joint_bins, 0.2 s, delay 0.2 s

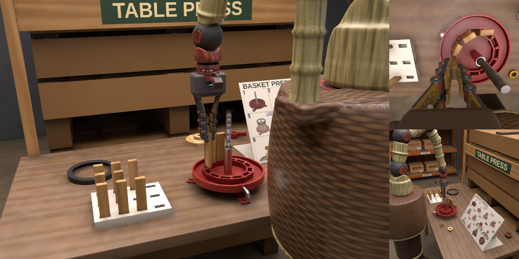R joints -23 16 48 101 0 14 24, 429 168 177, 0 0 -100, -3 -100 0, 10. Torso joints 420. Base. Camera -479 544 526, 89 -33 -32, -35 -94 -2

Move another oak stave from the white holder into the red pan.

128 132 129 125 128 126 128 1 128 128 128 128
